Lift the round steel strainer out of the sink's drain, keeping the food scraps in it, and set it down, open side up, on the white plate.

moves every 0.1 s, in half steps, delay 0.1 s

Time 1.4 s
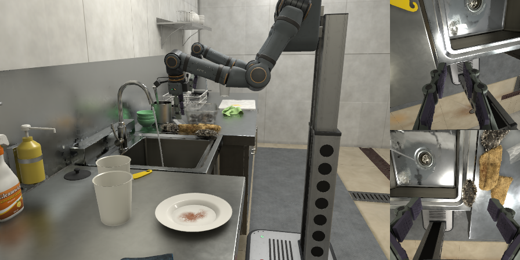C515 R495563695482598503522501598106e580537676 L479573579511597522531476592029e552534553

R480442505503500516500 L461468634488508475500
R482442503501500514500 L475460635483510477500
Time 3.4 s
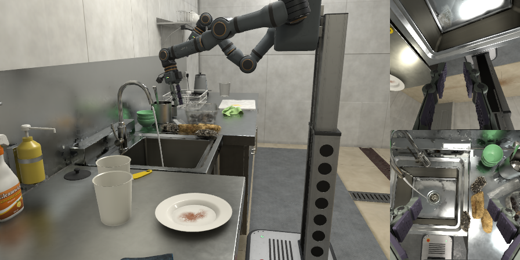C515 R485517697443582510520502598106e571531678 L476574632517597484555505584029e531490601

R504454498501498512500 L446574555533502542500
R504458498503500512500 L446566555533502542500
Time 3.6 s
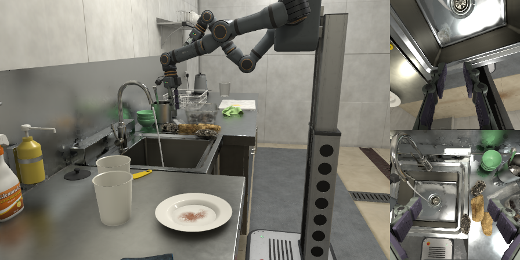C515 R485513697440580510519502598106e571530679 L472580637506599492554504584029e532492601

R504464496503500510500 L449560553534502540500
R504468496501500510500 L453550547530500538500
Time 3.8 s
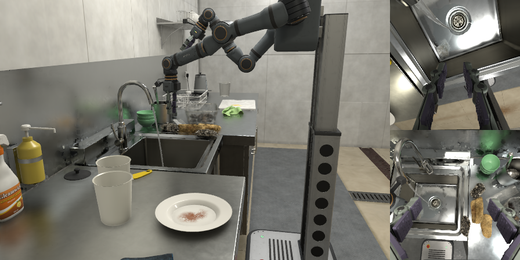C515 R485510697438578511519502598106e570530679 L467585641495600501555502584029e532493600

R504472496501500508500 L459540541526500534500
R504478496 L468528534522500529500
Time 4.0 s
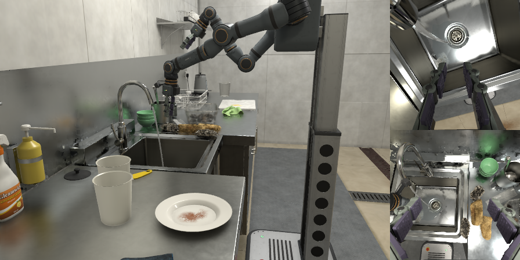C515 R485508696436576511519502598106e570529679 L464589645486599508555501584029e533496600

R504482498502500504500 L476520527519500523500
R502488498 L485512517
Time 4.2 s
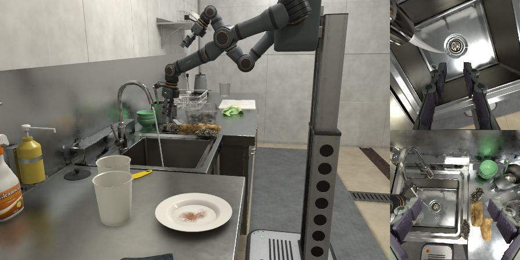C515 R485506696435575511519502598106e569529679 L461591647479597513555500584029e533497600

hold
R502498498500500502500
